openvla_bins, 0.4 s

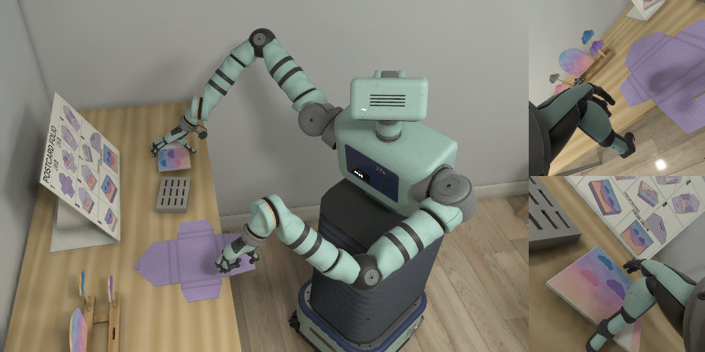R -309 -72 1706, -5 75 66, -98 8 -17, 81, tips 13 -29 91, 18 107 92, 3 108 94. L -65 230 1256, 11 71 70, 94 -30 16, 39, tips 13 -4 97, 12 -75 97, 5 -36 63. Base. Camera 1911, 3 -74 -67

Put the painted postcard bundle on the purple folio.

128 129 129 128 128 128 255 128 130 130 128 127 129 128 126 129 128 128 128 128 128 128 122 128 128 128 128 128 128 128 128 128 128 128 128
